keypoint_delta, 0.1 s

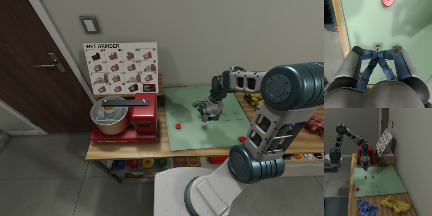R 256 648 437, 0 100 1, 59 -1 81, 6, tips 0 -13 154, 13 0 154, 0 11 154, -12 0 154. Base. Camera 776, 0 79 62, 100 0 0

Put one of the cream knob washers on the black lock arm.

R444470506506499501494499494t500514492i478500485m500478484r522500485 B500500500
